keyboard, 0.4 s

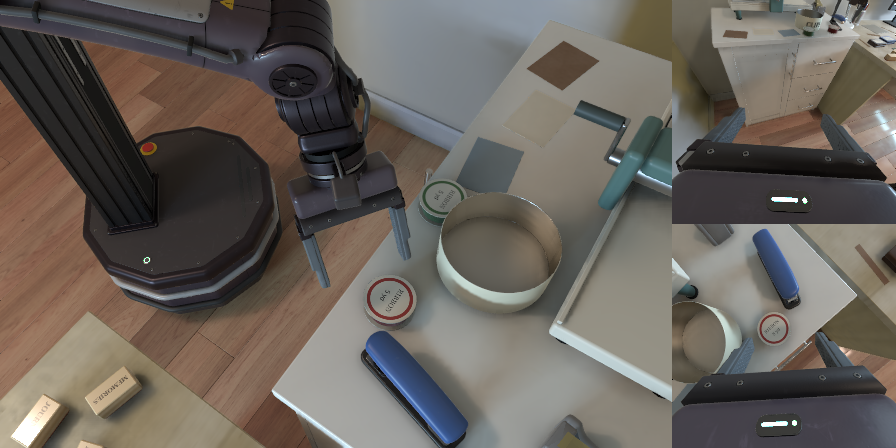R -2 574 317, 19 90 -40, -95 7 -31, 89. L -115 554 1022, 45 49 -75, -85 -3 -53, 110. Camera 660, -5 84 54, 100 6 0

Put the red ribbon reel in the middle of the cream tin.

R> d15 f24 s7 k4 q13 j1
